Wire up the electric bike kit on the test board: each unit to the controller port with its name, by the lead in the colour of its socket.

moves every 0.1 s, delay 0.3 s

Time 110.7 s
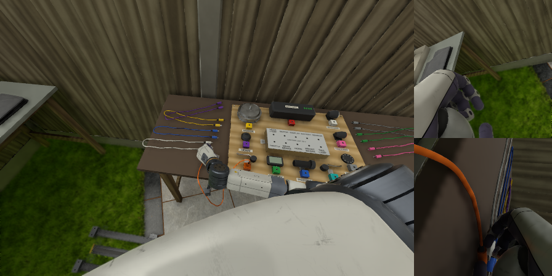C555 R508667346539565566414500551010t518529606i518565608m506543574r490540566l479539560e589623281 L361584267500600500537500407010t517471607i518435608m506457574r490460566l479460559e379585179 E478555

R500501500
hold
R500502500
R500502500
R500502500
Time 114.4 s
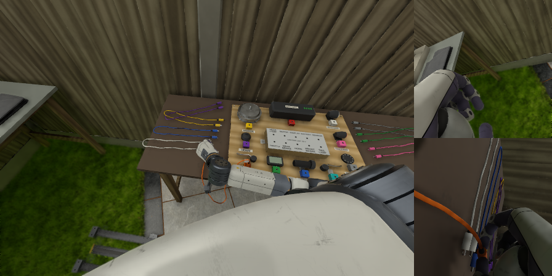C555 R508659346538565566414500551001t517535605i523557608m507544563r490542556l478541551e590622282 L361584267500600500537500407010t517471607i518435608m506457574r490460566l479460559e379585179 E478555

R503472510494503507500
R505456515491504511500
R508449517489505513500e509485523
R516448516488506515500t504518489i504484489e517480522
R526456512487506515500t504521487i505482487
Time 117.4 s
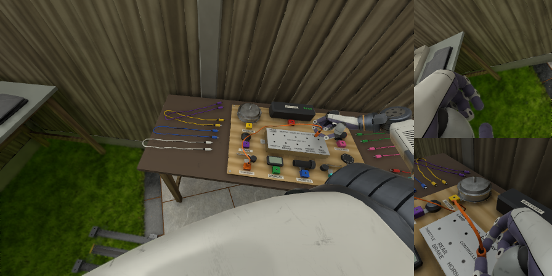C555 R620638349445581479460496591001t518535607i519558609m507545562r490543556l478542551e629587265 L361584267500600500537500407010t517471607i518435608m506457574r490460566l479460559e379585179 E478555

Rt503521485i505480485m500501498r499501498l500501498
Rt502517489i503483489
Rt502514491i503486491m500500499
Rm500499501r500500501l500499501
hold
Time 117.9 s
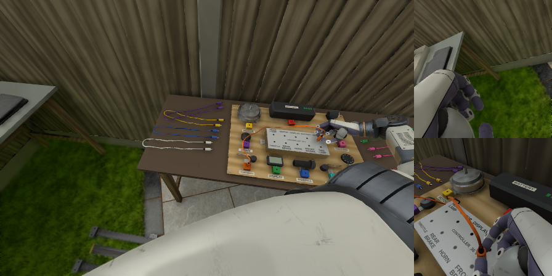C555 R626644349437574475464500593002t518535607i518557609m507546562r490544555l478542550e627589273 L361584267500600500537500407010t517471607i518435608m506457574r490460566l479460559e379585179 E478555

hold
R492506497502500500500
R485511495504500499500
R484514494
R489512496503500499500
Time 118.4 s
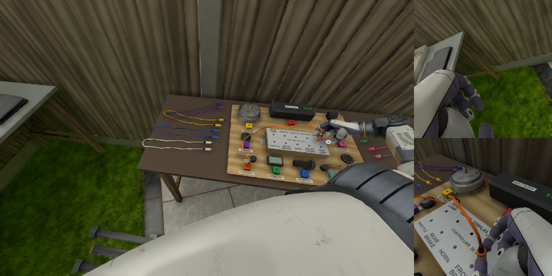C555 R626644349437574475464500593002t518534607i518557608m507545562r490544555l477542550e627589273 L361584267500600500537500407010t517471607i518435608m506457574r490460566l479460559e379585179 E478555

R494511498
R498509499
R500507500
R501506500
R500504499
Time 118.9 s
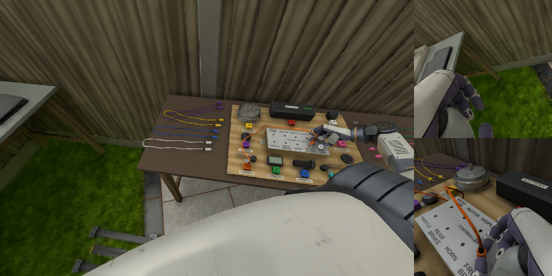C555 R620650347438576479463496593002t518534607i518557608m507545562r490544555l477542550e625593267 L361584267500600500537500407010t517471607i518435608m506457574r490460566l479460559e379585179 E478555

Rt501515491i504485490m500500501l501500501
Rt501518489i504483488
Rt502521486i505480485
Rt502524484i505478483r500499500
Rt501513493i503488492
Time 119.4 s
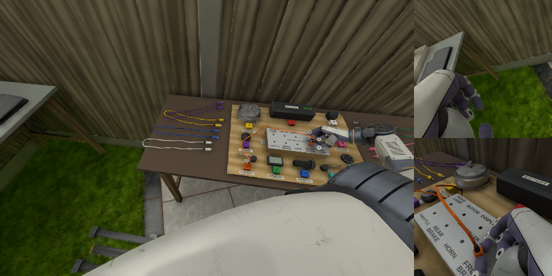C555 R620652348438576479463496593001t519535606i518557608m507545562r490544555l477542550e625594268 L361585267500600500537500407010t517471607i518435608m506457574r490460566l479460559e379585179 E478555

R500501500t500499500i500499500r500501500
Rt500498500i500502500r500501500
R498501499t500495500i499505500
R497500499t500496500i499506500m500500501r500499501
R497499499t499499500m500499505r500498503l500498503
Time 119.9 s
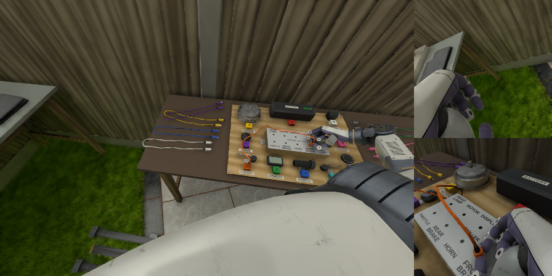C555 R620652347438576479463496593002t519535607i518557608m507545563r490543556l478542551e625594268 L361585267500600500537500407010t517471607i518435608m506457574r490460566l479460559e379585179 E478555

R498500499m500498507r500497506l501497505
Rm500498508r500499504l500499503
Rm500500506r500497504l501498503
Rr500498503l501499503
Rm500500502r500499503
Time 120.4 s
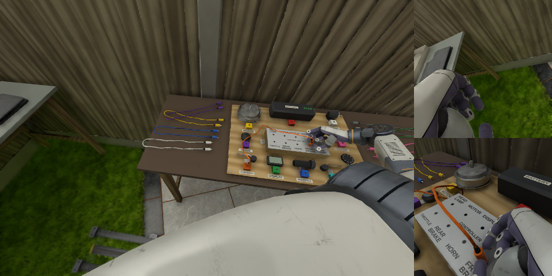C555 R619652347438576479463496593007t518531606i518563608m507544567r490542559l478540554e625594267 L361584267500600500537500407010t517471607i518435608m506457574r490460566l479460559e379585179 E478555

Rt500505500i501495500r500501503l500501503
R499500499
R498501499i501494500
Ri501494500
Ri501495500
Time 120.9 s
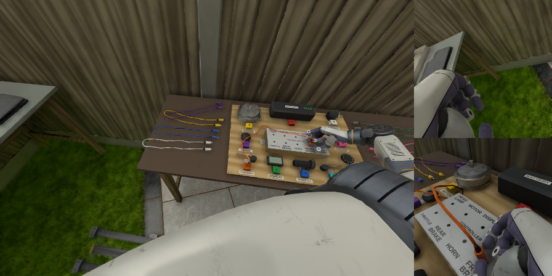C555 R619652347438576479463496593005t518533606i518562608m507543574r490540565l479539558e624595267 L361584267500600500537500407010t517471607i518435608m506457574r490460566l479460559e379585179 E478555

Rt500501500i500495499
Rt500502500
Rt500503500
Rt500504500i500499500
Rt500505500
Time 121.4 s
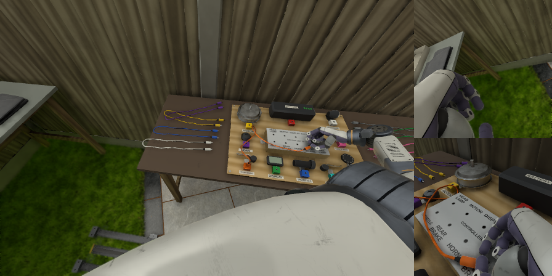C555 R618653347438576479463496593000t518537606i519553608m507543574r490540566l478539560e624595266 L361584267500600500537500407010t517471607i518435608m506457574r490460566l479460559e379585179 E478555

Rt500505497i501495497l501500499
Rt500502498i500496498m500500497r500500497l501500497
R501501500499500500500i501497498
R504502502m500500497r500500497l500500497
R505503502498500500500m500500497r500500497
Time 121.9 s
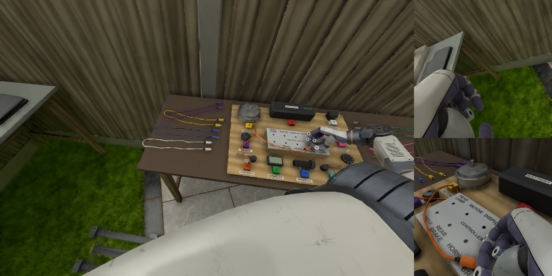C555 R618653347438576479463496593000t517541606i519551608m507543574r490540566l479539559e624595266 L361584267500600500537500407010t517471607i518435608m506457574r490460566l479460559e379585179 E478555

R503504501r500501498l500501498
R501503501i500498499m500501498
Rr500501499
hold
Rt500502499
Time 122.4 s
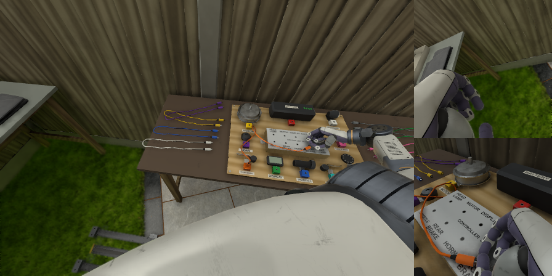C555 R620654347438575478464498593000t517540606i520551607m507543569r490541561l479540555e624595269 L361584267500600500537500407010t517471607i518435608m506457574r490460566l479460559e379585179 E478555

hold
Rt500501499i500499499
R500498500t500495501i499505500m500500502r500500501l500499501
R500496500t499486501i498517501m500499504r500499503l500500502e503495498
R500495500t499480501i497523501m499500505r500498504l500500502
R500496500t499485499i498519500m499499504l500500502
R500497500t500491499m500500503r500500502l500500502
R500496500i500503499
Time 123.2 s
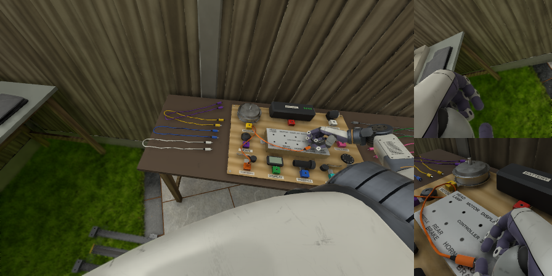C555 R620653347438575478464498593008t517530607i518562608m507543571r490540563l478540556e624594269 L361584267500600500537500407010t517471607i518435608m506457574r490460566l479460559e379585179 E478555

R501493500r500501501
R504488501i500499500l501499501
R507481503
R510476504
R513470505
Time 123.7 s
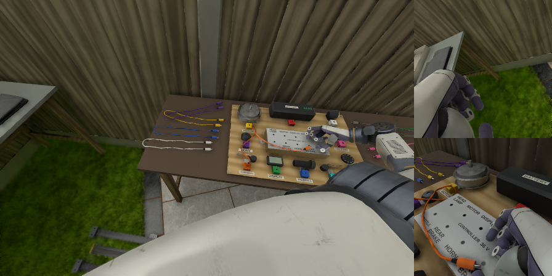C555 R620651347438575478464498593027t517518606i516576607m506543575r490540566l478540558e625593268 L361584267500600500537500407010t517471607i518435608m506457574r490460566l479460559e379585179 E478555

R513467505t500501500
R510466504
R506471502e507485498
R503481501
hold
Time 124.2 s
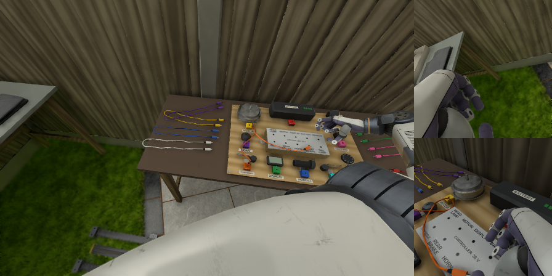C555 R626637349438575478464498593026t516518606i516576608m506543575r490540566l479539559e628587269 L361584267500600500537500407010t517471607i518435608m506457574r490460566l479460559e379585179 E478555

R500499500500500500500
hold
hold
R498499499502500496500t501511500i501489500
R496498498504499491500t500507499i501493498m500500499r500500499
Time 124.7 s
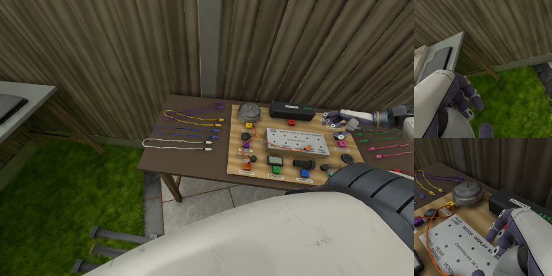C555 R627630350438575478463498593026t516519606i516576608m506543575r490540566l479539559e630583269 L361584267500600500537500407010t517471607i518435608m506457574r490460566l479460559e379585179 E478555

R494496497506499486500t500502500i500497500m499500500r499500500
R494495496507499483500t500503499i500497499
R493494496508500482500t501509497i503486495m500500498r500500498l500500499
R493494496508499481500t501500500i500496500m501500500r500500501l500500501
R493495496508499482500t501500500i500499501r500500501l500500501e496507476
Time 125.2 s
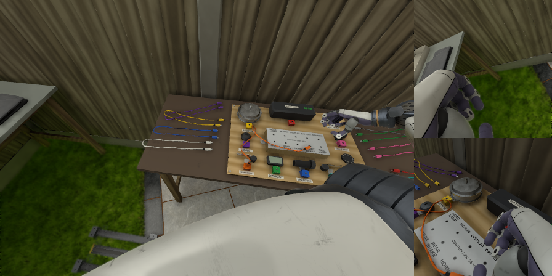C555 R625630349449584482462498593016t517525606i517569607m506543574r490540566l479539559e631583263 L361584267500600500537500407010t517471607i518435608m506457574r490460566l479460559e379585179 E478555

R493496496508499482500t501511496i501492497m500500499r500501499l500500499e493514479
R493497496508500482500t500501501i500502501m499500500r500501500l501500500e491517480
R493498496508500481500i499505502r500500501e493511482
R493500496508499481500m500500501l500500501e492511483
R494502496508499482500e490514484
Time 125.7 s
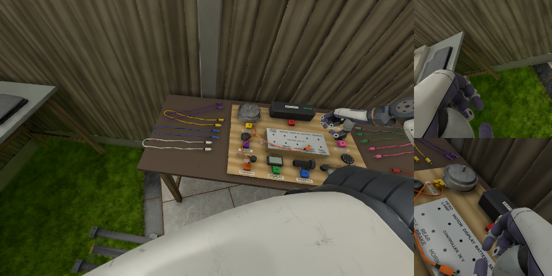C555 R623628348479598493460498592000t518535604i519557604m506543573r490541565l478539559e630585251 L361584267500600500537500407010t517471607i518435608m506457574r490460566l479460559e379585179 E478555

R494505497508499482500e490514484
R494508497508499482500e491510484
R494511497508499481500
R494514496508499481500
R492519495507499482500
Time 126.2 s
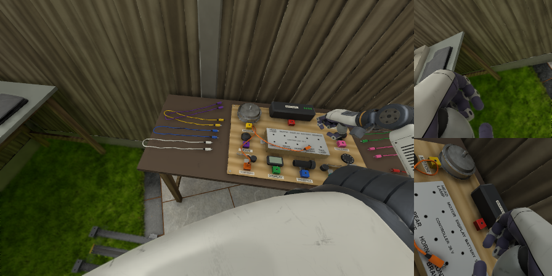C555 R621629346511599507459498591009t518530606i518565608m506543574r490540567l478539560e626591242 L361584267500600500537500407010t517471607i518435608m506457574r490460566l479460559e379585179 E478555

R490523494507499483500
R489523494506500486500
R490520495505500489500
R494512497
hold
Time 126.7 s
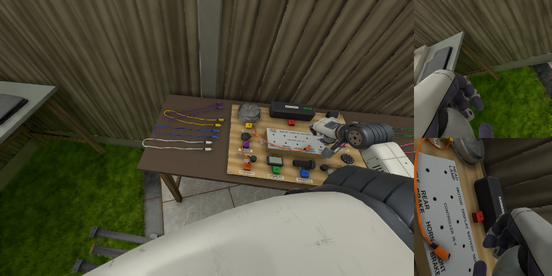C555 R619637345540590519457500590009t518530606i518565608m506543574r490540567l478539560e620596234 L361584267500600500537500407010t517471607i518435608m506457574r490460566l479460559e379585179 E478555

hold
R500506499502500495500
R500512499504500491500
R499519499507501486500
R500521499508501484500
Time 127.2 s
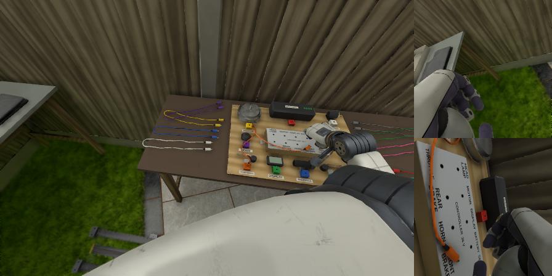C555 R617641344546586522457500590009t518530606i518565608m506543574r490540567l478539560e615601231 L361584267500600500537500407010t517471607i518435608m506457574r490460566l479460559e379585179 E478555

R499523499508501484500
R499522499506500486500
R499521499504500491500
R500517500
R500511500
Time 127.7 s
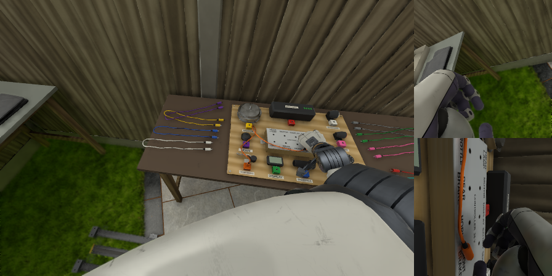C555 R617650344565570530459500591009t518530606i518565608m506543574r490540567l478539560e603611227 L361584267500600500537500407010t517471607i518435608m506457574r490460566l479460559e379585179 E478555

hold
hold
hold
Rt501504500i501495500
hold
Rt501504500
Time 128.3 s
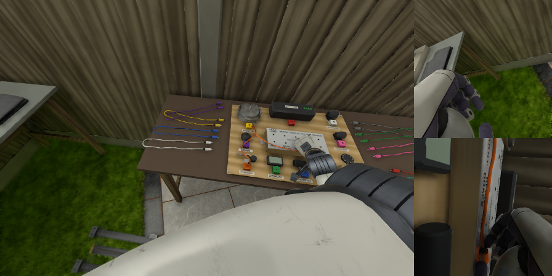C555 R617655344569565532458499591009t517530606i518565607m506543574r490540567l478539560e596616226 L361585267500600500537500407010t517471607i518435608m506457574r490460566l479460559e379585179 E478555

Ri500495500
Rt500502500i500495500
Ri500495500
Rt500497500i500497500
Rt501509495i502490494m500500499r500500498l501500499
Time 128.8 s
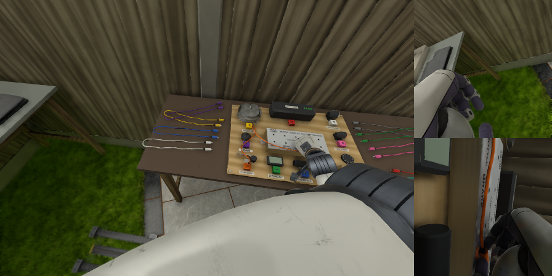C555 R617655344569565532458499591003t517534606i518561608m506543574r490540567l478539560e596616226 L361585267500600500537500407010t517471607i518435608m506457574r490460566l479460559e379585179 E478555

Rt503520487i504480486m500500497r500500497l501500497
Rt504527481i506475480m500500497r500500497
R502503499m500500497r500500497l501500497
R502500499t504527481i506473479m500500497r500500497
R502496499t504527480m500500497r500500497l501500498
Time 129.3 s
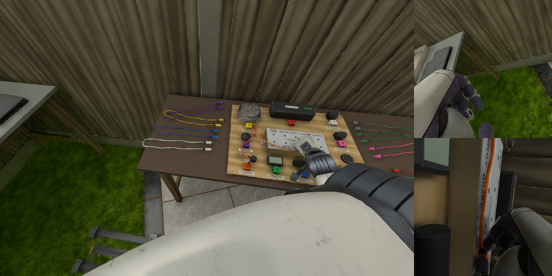C555 R617655344569565532458499591001t517535605i519559608m506543572r490540564l479539558e596616226 L361585267500600500537500407010t517471607i518435608m506457574r490460566l479460559e379585179 E478555

R502491499i506473478m500500497r500500497l500500498
R501485500t504523483i506475481m500500497l500500498
R500481500t503520486i505478484m500500497r500501497l500500498
R499481500t503516490i504482488m500500497l500501498
R499488500t501512492i503486491m500500497r500501497l500501498
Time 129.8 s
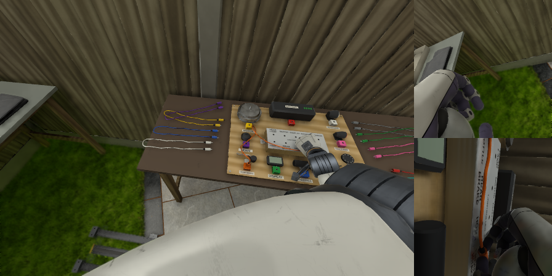C555 R617653343569565532458500591000t517536606i518559608m506543567r490540560l479539554e596616225 L361584267500600500537500407010t517471607i518435608m506457574r490460566l479460559e379585179 E478555

R500495500m500501498
R501499500
Rm500502499r499502499l500501499
hold
R501496501499501502500
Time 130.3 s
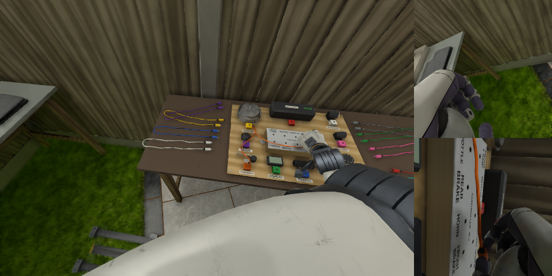C555 R617647343569565532458500591001t518535606i518558608m506544563r490541556l479540551e599614225 L361584267500600500537500407010t517471607i518435608m506457574r490460566l479460559e379585179 E478555

R503488502498501506500
R506478503497501511500
R508472503496502516500
R508470503495503518500
R506473503494503519500
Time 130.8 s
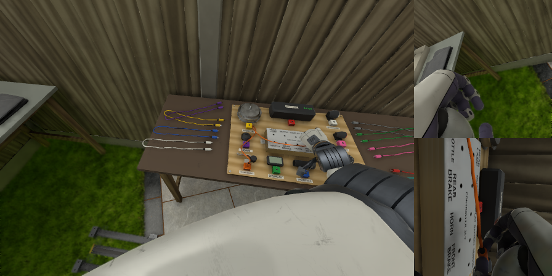C555 R618644344566569530459499591002t518535606i518558608m506546562r490543556l478541551e602612226 L361584267500600500537500407010t517471607i518435608m506457574r490460566l479460559e379585179 E478555

R505478503494503519500
R505483503495503519500
R505487502495503519500
R505490502494503519500
R505492502494503519500
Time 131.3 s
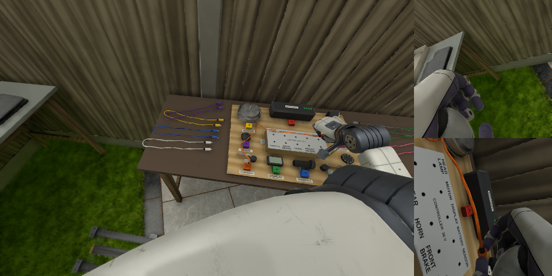C555 R620632345543588521464495593002t518535606i518558608m506546562r490543556l478541551e616601232 L361584267500600500537500407010t517471607i518435608m506457574r490460566l479460559e379585179 E478555

R504495502495503519500
R504497501495503519500
R504498502495503519500
R504500502494503518500
R504502502494503518500
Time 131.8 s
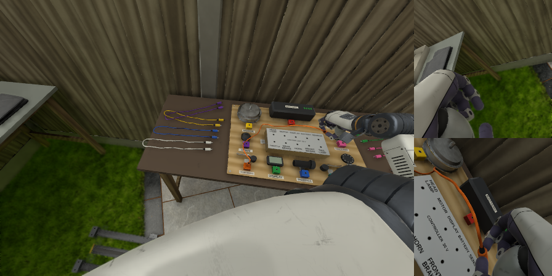C555 R622628345513599511471493595002t518535606i518558608m506546562r490543556l478541551e621596237 L361584267500600500537500407010t517471607i518435608m506457574r490460566l479460559e379585179 E478555

R504504501495503519500
R504505501495503519500
R504507501495503519500
R504509502494503518500
R504512502494503518500
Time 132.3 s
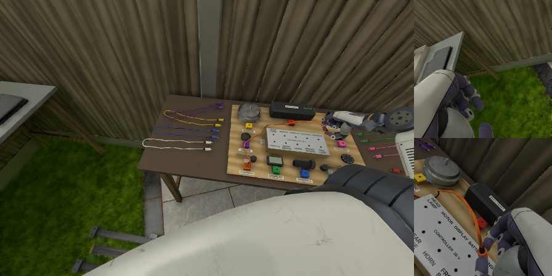C555 R622629346481598502478494597002t518535606i518558608m506546562r490543556l478541551e623596243 L361584267500600500537500407010t517471607i518435608m506457574r490460566l479460559e379585179 E478555

R505514503495503518500
R507520503495503519500
R509526504495503518500
R509528504495503516500
R508525504496502512500t501515492i503485491m500500501l500501500
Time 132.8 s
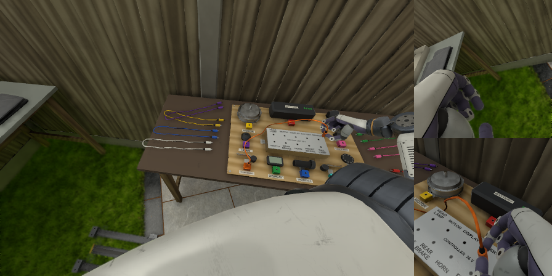C555 R623634346451587495485497599002t518535606i518558608m506546562r490543556l478541551e622599250 L361584267500600500537500407010t517471607i518435608m506457574r490460566l479460559e379585179 E478555

R505517502498501507500t502517489i504482488
R502508501
R500502500t502513492i503486491
hold
hold
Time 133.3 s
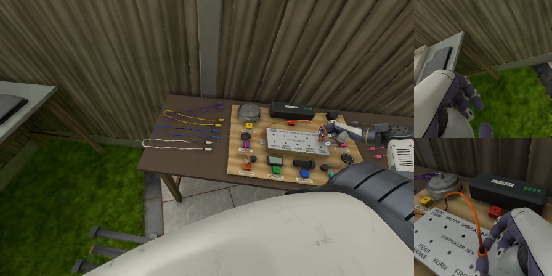C555 R626644348433574492488500599002t517535606i518558608m506546563r490543556l478542551e620602260 L361584267500600500537500407010t517471607i518435608m506457574r490460566l479460559e379585179 E478555

R492505499501500502500
R484510498502500503500e494508493
R482514498502500504500
R488512498
R494511499501500501500
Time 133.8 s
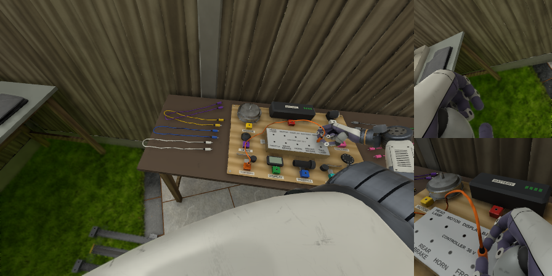C555 R624646348432573493488499599002t518535606i518558608m506546563r490543556l478542551e619603260 L361584267500600500537500407010t517471607i518435608m506457574r490460566l479460559e379585179 E478555

R498509499
R500508500
R500506500
R500505499
Rt501516491i503484490
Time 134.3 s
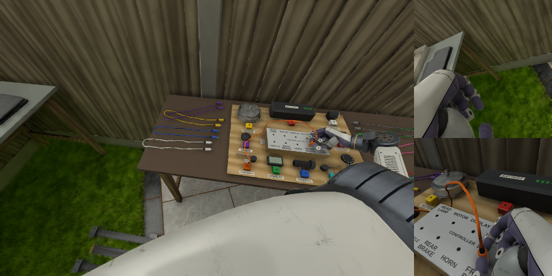C555 R620651347430571494488496599002t518535606i518558608m506546563r490543556l478542551e616606258 L361584267500600500537500407010t517471607i518435608m506457574r490460566l479460559e379585179 E478555

R500503499t501519489i504481488
Rt502522486i504479485
Rt503524483i505477482
Rt504526481i506475479
Rt504527480i506474478
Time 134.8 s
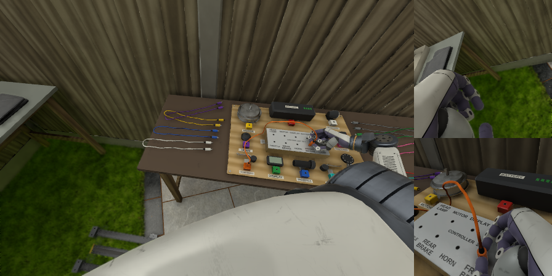C555 R620652347430572495488496599002t518535606i519558608m506546563r490543556l478542551e616607259 L361585267500600500537500407010t517471607i518435608m506457574r490460566l479460559e379585179 E478555

hold
hold
R500503500
R499503500499501500500
R499504500499502500500
